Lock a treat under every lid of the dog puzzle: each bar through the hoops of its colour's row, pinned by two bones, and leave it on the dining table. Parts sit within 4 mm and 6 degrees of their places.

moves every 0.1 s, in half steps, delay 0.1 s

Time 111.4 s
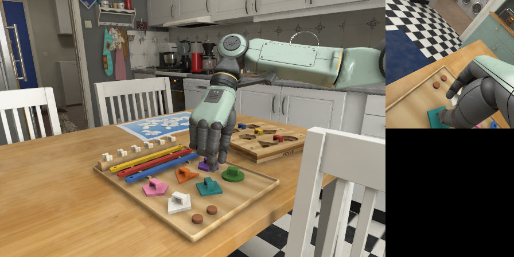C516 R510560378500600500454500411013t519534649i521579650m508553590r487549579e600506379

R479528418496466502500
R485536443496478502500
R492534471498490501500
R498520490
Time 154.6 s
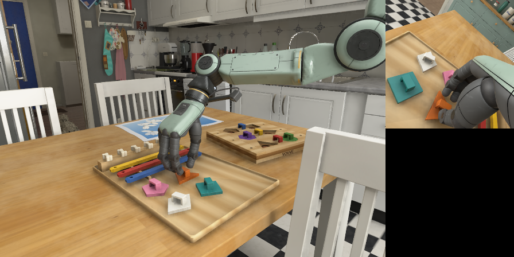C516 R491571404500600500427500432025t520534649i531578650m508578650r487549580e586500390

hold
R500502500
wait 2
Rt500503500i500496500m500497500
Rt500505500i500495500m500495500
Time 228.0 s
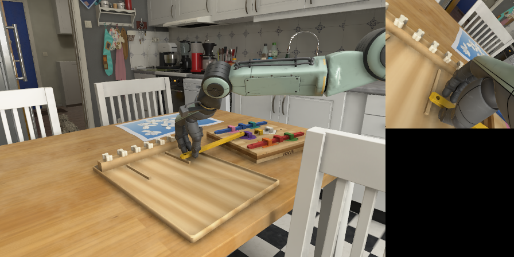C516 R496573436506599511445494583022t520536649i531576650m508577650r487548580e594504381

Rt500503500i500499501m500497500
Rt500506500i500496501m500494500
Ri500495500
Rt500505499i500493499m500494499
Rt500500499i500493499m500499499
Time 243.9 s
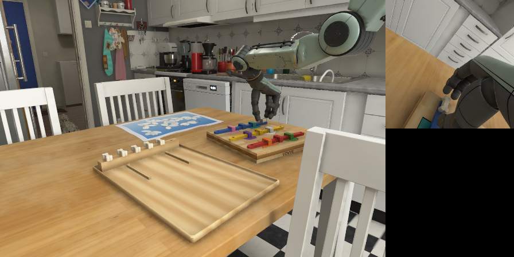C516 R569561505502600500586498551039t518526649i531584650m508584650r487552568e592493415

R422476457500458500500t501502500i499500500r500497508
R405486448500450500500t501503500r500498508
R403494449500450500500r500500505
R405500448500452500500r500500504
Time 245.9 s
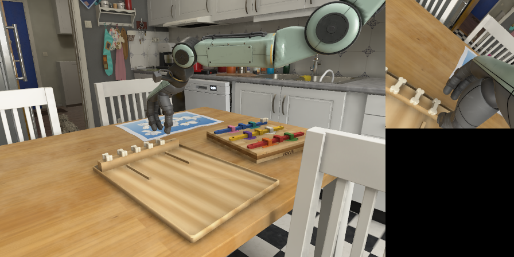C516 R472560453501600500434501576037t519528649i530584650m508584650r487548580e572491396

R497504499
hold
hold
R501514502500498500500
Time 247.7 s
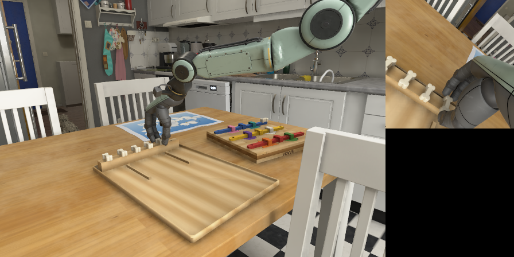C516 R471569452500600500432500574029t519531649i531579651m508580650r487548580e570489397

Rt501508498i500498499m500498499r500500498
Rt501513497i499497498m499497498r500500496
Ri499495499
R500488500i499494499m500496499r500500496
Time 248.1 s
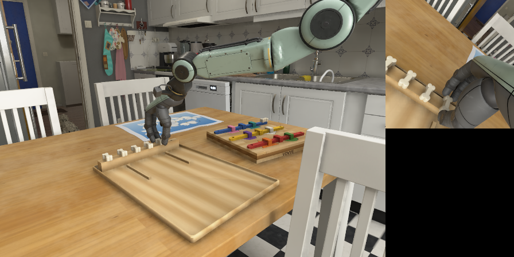C516 R471569452500600500432500574027t520533648i531579650m508579649r487548577e570489397

R500470500r500500497
R503454501r500500497
R508446503500502500500r500501497
R528446510500512500500
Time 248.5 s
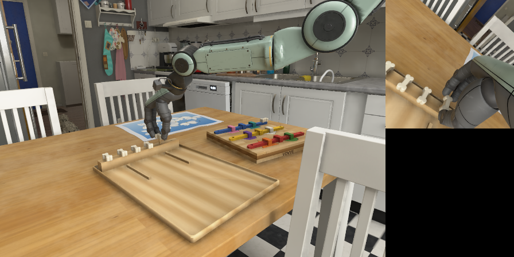C516 R471563452500600500432500574026t519533648i531579650m508579650r487548573e571491396

R560452519500528500500t500509498r500501497
R584464526500540500500
R597482529499544498500r500501497
R599494530499546498500
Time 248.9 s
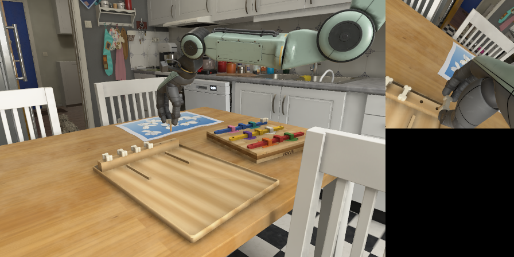C516 R483552456499600500448499585026t519533648i531579650m508579650r487550570e580496393

R599500530499548498500
R599502530499546498500t501509498r500501499
R599502530499546498500
R599502530501548497500
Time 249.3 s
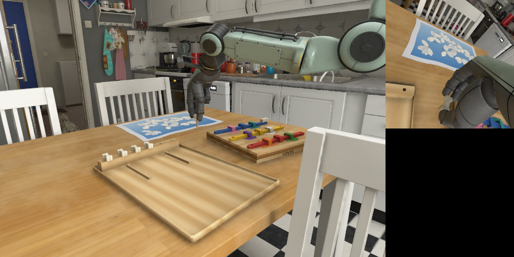C516 R505551462499600500480500598026t519533648i531579650m508579650r487551567e590501390

R600500532501548497500
R600500532499546498500
R602502532499546498500
R602502532501548497500
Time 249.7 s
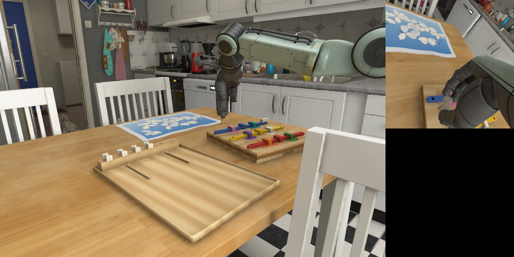C516 R530551470499600499520501598026t519533648i531579650m508579650r487551567e599504389

R599502530501548497500
R599502530499546498500
R600500532499546498500
R600502532501548497500
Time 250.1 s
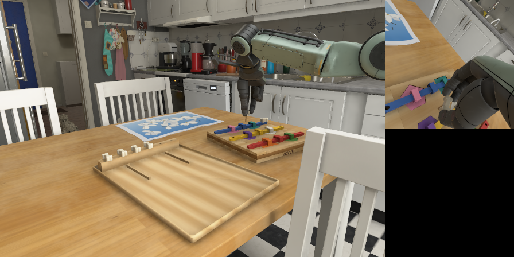C516 R552551477499600500553501585026t519533648i531579650m508579650r487551567e603505391

R601506530501548497500
R597510529499544498500
R589518528499542498500
R572526522501534497500
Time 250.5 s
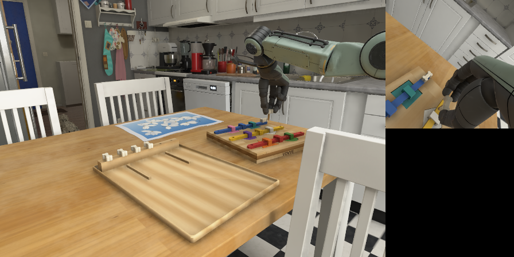C516 R571552482499600500576501565026t519533648i531579650m508579650r487551567e605505393

R545530514500520496500
R521524509501510497500
hold
R502502499
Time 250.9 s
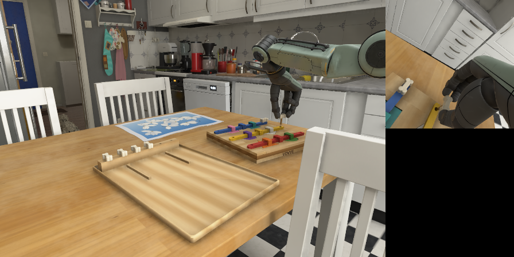C516 R582558486500600500587500550026t519533648i531579650m508579650r487551567e606504396

hold
hold
R496502502501504497500t502509498i499493498
R492502501502508495500
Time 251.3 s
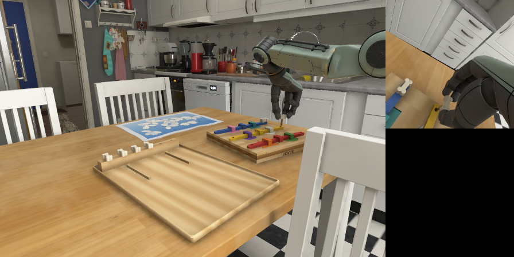C516 R582558486500600500587500550026t519533648i531579650m508579650r487551567e606504396

R494504500502506495500
R500508500
R501510502
R500512500
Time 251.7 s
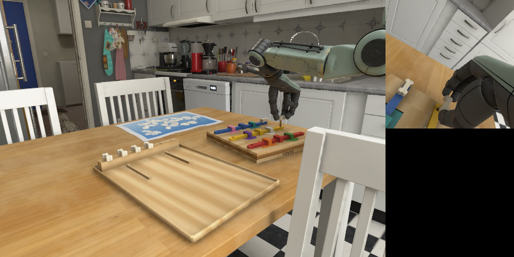C516 R581559486503600502588497546026t519533648i531579650m508578650r487551567e605504397

R500508500
hold
hold
R501502497
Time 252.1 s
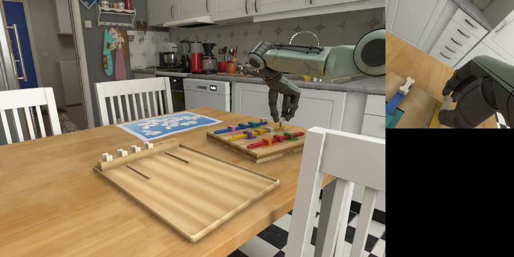C516 R581561486503600502588497546026t519533648i531579650m508578650r487551567e605503397

R503506497
R504506498
R502506499
R500508500
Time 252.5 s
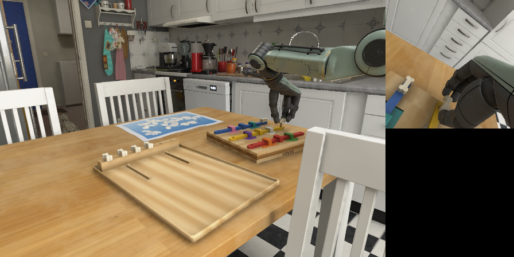C516 R582562486503600502588497547026t519533648i531579650m508578650r487551567e605504397

R500508500
R500504500
hold
hold
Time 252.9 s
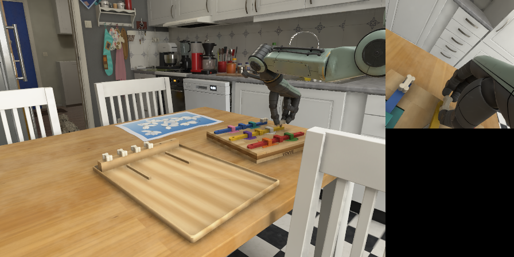C516 R582564486503600502588497546026t519533648i531579650m508578650r487551567e605504397

R500504500
R500510500
R500512500
R500512500
R500508500
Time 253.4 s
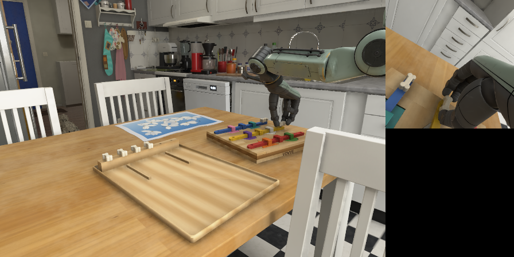C516 R582565486503600502588497546026t519533648i531579650m508578650r487551567e605504397

hold
hold
R500500500
hold
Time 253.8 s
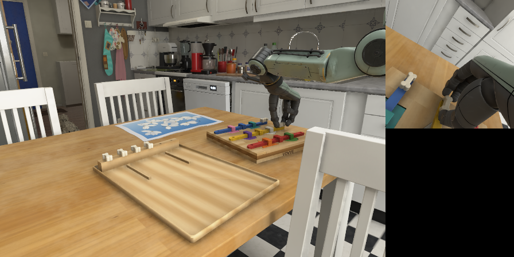C516 R582566486503600502588497547026t519533648i531579650m508578650r487551567e605504397

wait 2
Rt501505499i499496499m500498499
Rt500501500i500499500m500499500
Rt500499500i500501500m500501500
hold
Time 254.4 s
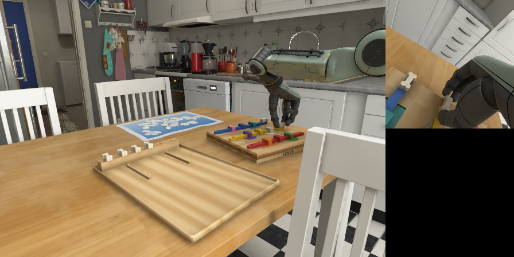C516 R582566486503600502588497546028t519532648i531579650m508579650r487551567e605504397

Rt500499500i500501500m500501500
Rt500499500i500501500m500501500
Rt500496500i500503500m500504500
Ri500503500
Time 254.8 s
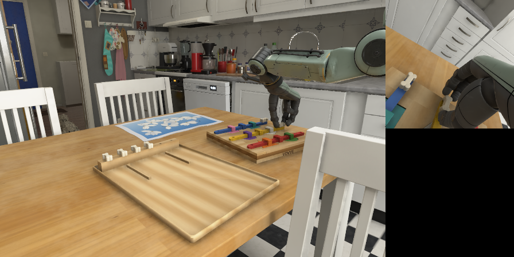C516 R582566486503600502588497546030t519532648i531581650m508580650r487551567e605504397

Rt500496500m500502500
Rt500497500
R498492501
R497472497i500499500
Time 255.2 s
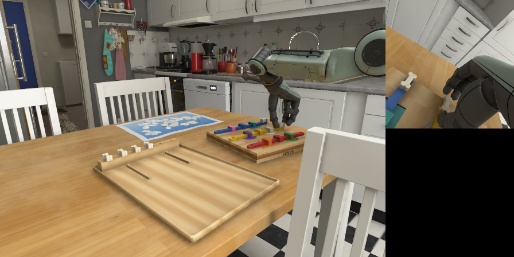C516 R582566486503600501588497546037t519528648i531584650m508583650r487551567e605504397

R479460491500492500500t500501500i499500500r500498505
R446468479498476501500r500499506
R417480472498462501500r500499508
R406490467500458500500r500499507
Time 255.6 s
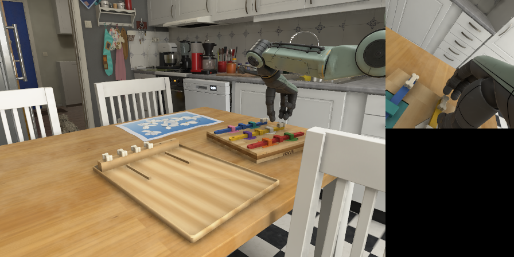C516 R576559484502600501584497554037t519528648i530584650m508583650r487550571e604504395

R404496466500458500500r500499506
R404498466499458503500
R405498468499458503500
R405498468499458503500
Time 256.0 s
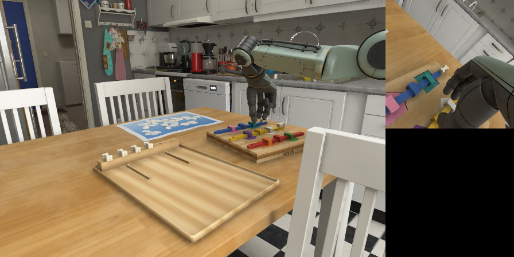C516 R552558475502600502559497581036t519528648i530584650m508583650r487549579e600504390

R405498468499458503500
R404498466499458503500
R404498466499458503500
R405498468498458501500
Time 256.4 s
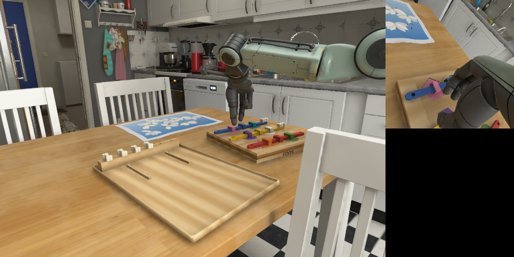C516 R533557469501600502534498594036t519528648i530584650m508583650r487549579e597504389

R405498468498458501500
R405500468499456503500
R405498468499456503500
R404498466499458503500
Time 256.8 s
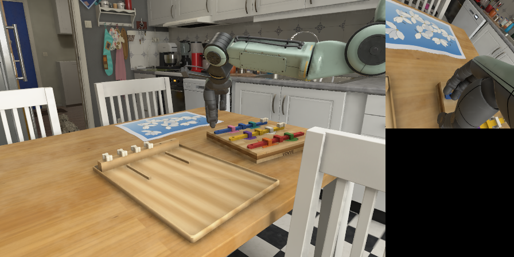C516 R512557462501600502502498600036t519528648i530584650m508583650r487549579e591502389

R403498469499458503500
R405500468498458501500
R405498468498458501500
R405500468499458503500
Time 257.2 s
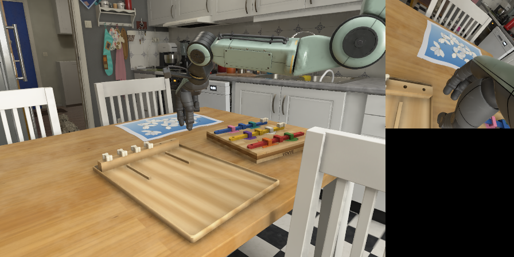C516 R488557453501600501466499594036t519528648i530584650m508583650r487549579e579496390

R405502470499458503500
R412508471499462503500
R425514475499468503500
R450520484498478501500
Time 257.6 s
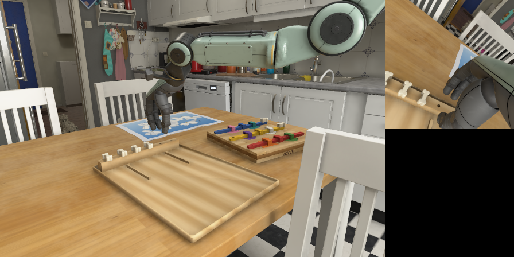C516 R468558446501600501439500579036t519528648i530584650m508583650r487549579e568489393

R471518493499488503500
R488510498499494503500
hold
hold
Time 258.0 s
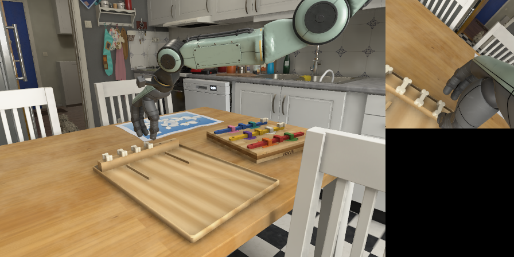C516 R462561444501600500432500574036t519528648i530584650m508583650r487549579e564487394

hold
R500514500
R500524500
R500526500
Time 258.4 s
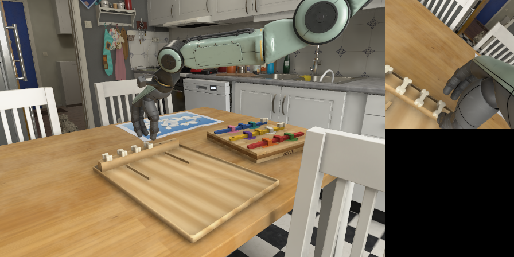C516 R462562444500600500432500574036t519528648i530584650m508583650r487549579e564486394

R500522500
R502518499500498500500
R502516499
hold
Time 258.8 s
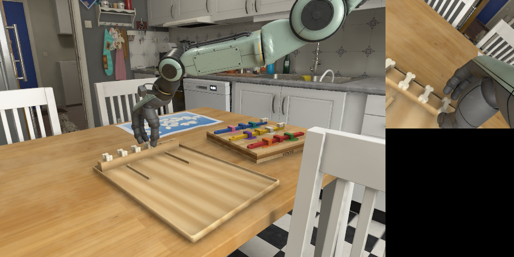C516 R462567444500600500432500573036t519528648i530584650m508583650r487549579e563485395

R500502500
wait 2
Rt500502501i500495500m500496500
Rt500504501i500493500m500495500
Rt500505500i500493499m500495500
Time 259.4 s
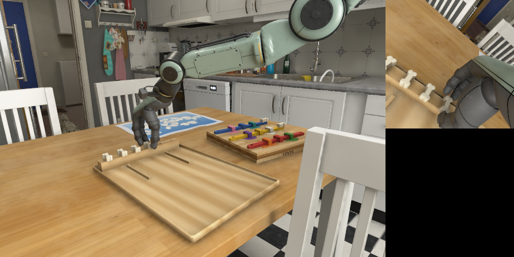C516 R462569444500600500432500573033t519529649i530581651m508581650r487549579e563485395

Rt500506500i500493500m500495500
Rt500501500i500498500m500498500
Rt501505499i500497499m500499499
Rt501510497i499495498m500497498r500500497
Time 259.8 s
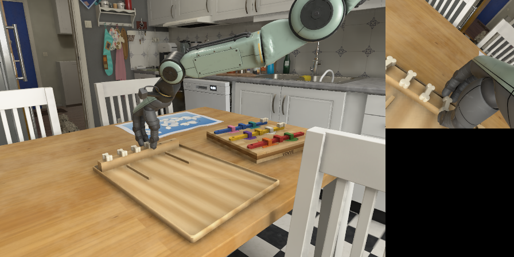C516 R462568444500600500432500573028t519530650i531578651m508578650r487549579e563485395

Rt502513497i499494498m500496498
R500490500r500500496
R500470500t501511498i499493498r500500497
R503452501500502500500r500500497
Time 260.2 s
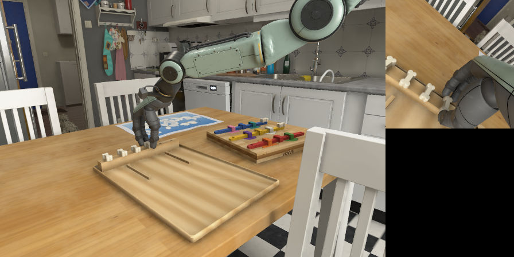C516 R462568444500600500432500573027t519532649i531578650m508578650r487549576e563485395

R509442501500504500500r500500497
R530444505500512500500
R560458510500524500500r500501497
R582468514500532500500
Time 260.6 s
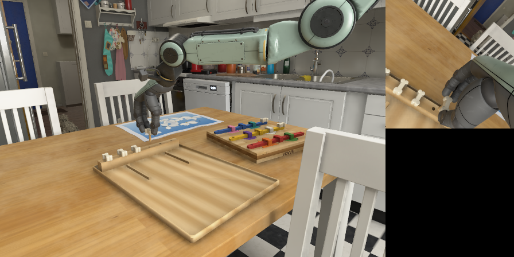C516 R467555445500600500437500578026t519532649i531578650m508578650r487549572e572492392

R596482517499536498500r500501497
R603492518499540498500
R605500519499542498500t502511497r500501498
R605502519499542498500
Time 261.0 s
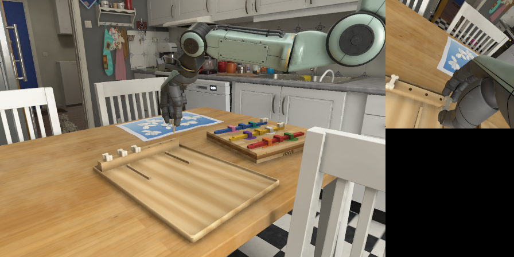C516 R489551449499600500462500592026t519532649i531578650m508578650r487550569e585500388

R606502521501544497500
R606502521501544497500
R607502518499542498500
R607502518499542498500
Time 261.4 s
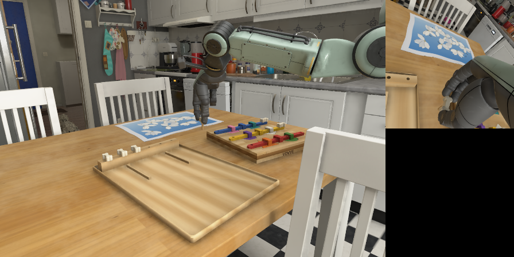C516 R509551452499600500490500599026t519532648i531578650m508578650r487551568e594504385

R607502518500542496500
R605502519500542496500
R605502519499542498500
R607502518499542498500
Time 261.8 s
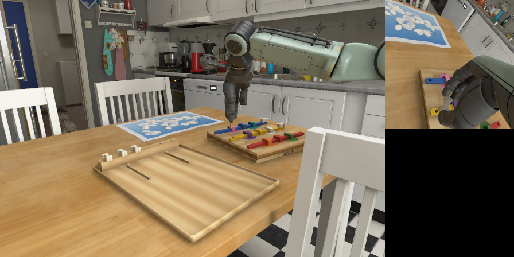C516 R535551457499600500525500597026t519532648i531578650m508578650r487551568e606507382

R607502518501544497500
R607502518501544497500
R605502519499542498500
R608502520499542498500
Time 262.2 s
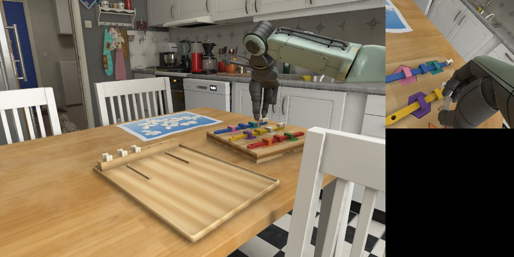C516 R556551460499600500551501586026t519532648i531578650m508578650r487551568e612508380

R608504520501542497500
R605508519501542497500
R598514518501540497500
R584522515501534497500
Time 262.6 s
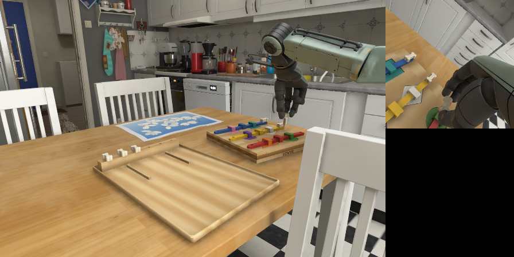C516 R580552464499600500576501565026t519532648i531578650m508578650r487551568e617508378

R558532510498524496500
R531530507499512498500
R512516502501506497500
R504506498501502497500
